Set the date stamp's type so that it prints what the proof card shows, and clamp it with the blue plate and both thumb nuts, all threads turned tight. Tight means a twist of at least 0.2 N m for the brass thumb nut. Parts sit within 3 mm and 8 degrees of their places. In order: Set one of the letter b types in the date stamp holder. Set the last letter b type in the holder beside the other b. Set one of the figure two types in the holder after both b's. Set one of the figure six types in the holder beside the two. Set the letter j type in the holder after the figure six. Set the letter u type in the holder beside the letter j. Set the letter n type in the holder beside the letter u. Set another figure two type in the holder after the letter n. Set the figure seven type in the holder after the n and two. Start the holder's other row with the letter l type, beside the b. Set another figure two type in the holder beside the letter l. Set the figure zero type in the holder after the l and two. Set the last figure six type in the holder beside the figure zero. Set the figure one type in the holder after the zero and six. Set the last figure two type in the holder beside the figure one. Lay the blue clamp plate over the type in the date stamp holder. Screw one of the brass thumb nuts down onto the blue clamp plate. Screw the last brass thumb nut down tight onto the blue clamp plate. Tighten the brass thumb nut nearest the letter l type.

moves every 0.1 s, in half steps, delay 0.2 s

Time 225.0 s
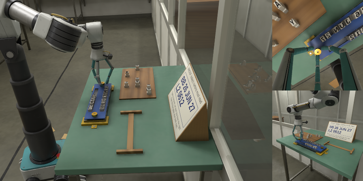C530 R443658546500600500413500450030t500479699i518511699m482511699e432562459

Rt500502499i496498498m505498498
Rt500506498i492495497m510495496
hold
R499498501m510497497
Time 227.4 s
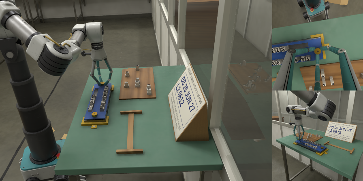C530 R443659546500600500570500571020t500484699i515508699m486507699e420584458

R499498501499646499500t500506498i488497497m507495498e466544509
R499498501500646500500i489498497m507496498
R499498501500644497500t500507498i488497497m509496497
R499498501500644497500t500509497i488496496m511495496
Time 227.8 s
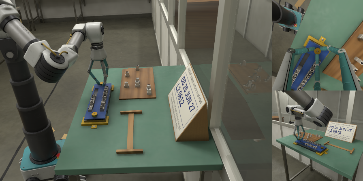C530 R443659546500600500600500490021t500483699i514508699m485507699e414592460

R499498501500638497500t500507498i491497497m509496497e458546521
R499498501500604500500t500502499i497499499m503499499
R499498501500562500500t500499500i501500500m499500500
R499498501499528499500t500498500i501501500m499500500
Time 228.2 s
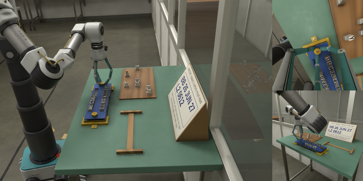C530 R443659546500600500565500424020t500483698i514508699m485507699e407601463

Rt500498500i502501500m499501500
Ri502501500m499501500
Rt500499500
hold
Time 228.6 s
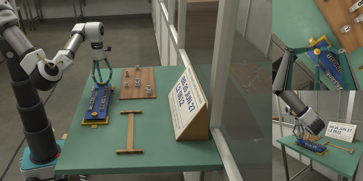C530 R443659546500600500541500409025t500480699i516509699m483508700e405603465

R496498502500492500500i502501500m498502500
R496498502500454500500t500500501m499502500
R499498501500410500500t500499501i502501501m499502500
R499498501500378500500
R499498501499368501500e543446472
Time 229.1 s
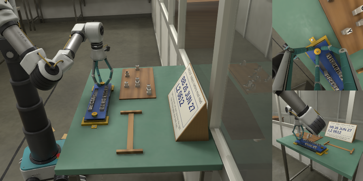C530 R443659546501600499555499416029t500479699i518510699m481510700e405603465

R497498503499364501500
R499496501499364501500
R497498500501364501500
R497498500500366503500
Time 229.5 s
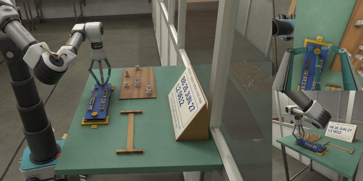C530 R443659546501600499598499482031t500479699i519510700m481511700e412594461

R497498500501366501500
R499498501499366501500e531454488
R499498501500364500500
R497496503500364500500
